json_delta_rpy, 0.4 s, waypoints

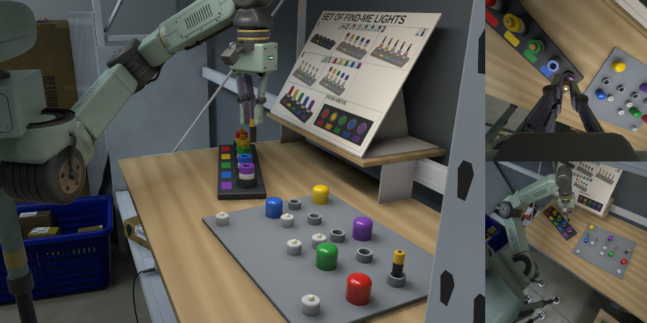R 632 61 159, 0 -1 -100, 63 -78 1, 12. Base. Camera 426 -828 376, 19 92 -33, 98 -20 -1

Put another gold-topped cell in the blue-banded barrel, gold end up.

{"arm": {"position": {"x": -11.1, "y": 35.0, "z": -20.0}, "rotation": {"roll": 0.1, "pitch": 0.4, "yaw": 0.0}, "grip": 0.06}, "base": {"forward": -0.2, "left": 0.1, "turn_left": 0.0}}
